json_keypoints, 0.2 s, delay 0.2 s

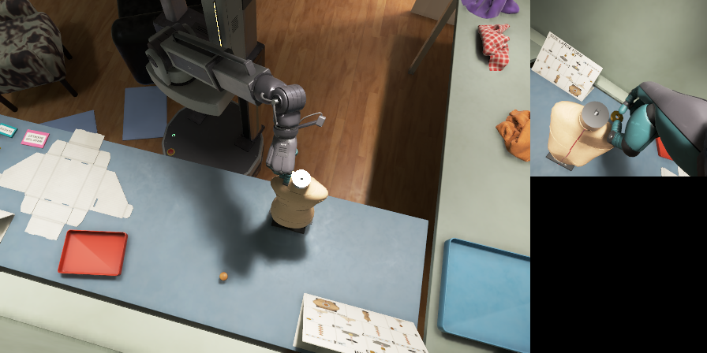R 292 630 1227, -1 14 -99, 95 30 3, 0, tips 18 34 104, 18 64 105, 7 33 70, -8 29 65, -17 31 57. Base. Camera 635 755 2178, -29 -18 -94, -52 86 0
{"arm": {"points": [293.3, 613.7, 1346.1, 282.8, 627.0, 1226.9, 301.9, 632.9, 1227.6], "thumb": [17.7, 33.6, 104.1], "index": [18.0, 63.7, 104.9], "middle": [7.0, 32.5, 70.1], "ring": [-8.0, 28.6, 64.5], "little": [-17.0, 30.7, 57.0]}, "base": [0.0, 0.0, 0.000]}

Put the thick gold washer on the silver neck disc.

{"arm": {"points": [273.0, 634.5, 1344.1, 272.2, 655.6, 1225.5, 291.4, 661.5, 1228.2], "thumb": [17.8, 38.6, 101.0], "index": [18.6, 57.7, 101.9], "middle": [6.9, 32.6, 70.5], "ring": [-7.8, 28.8, 63.5], "little": [-15.8, 30.5, 58.1]}, "base": [0.1, -0.2, 0.000]}
